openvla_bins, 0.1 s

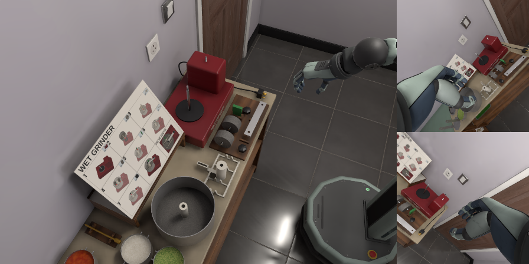R 375 -475 1106, -5 60 80, -90 -37 22, 34, tips 13 16 105, 18 62 106, 3 62 105, -10 63 102. L 309 -123 920, 4 55 83, 88 38 -29, 34, tips 13 -16 105, 18 -62 106, 3 -62 105, -10 -63 102. Base. Camera 2085, -4 -55 -83

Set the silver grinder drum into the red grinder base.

122 137 143 126 129 136 91 127 117 130 128 131 129 128 127 129 128 129 128 132 137 144 129 131 136 91 127 139 130 128 125 129 128 129 129 128 127 128 128 128 128
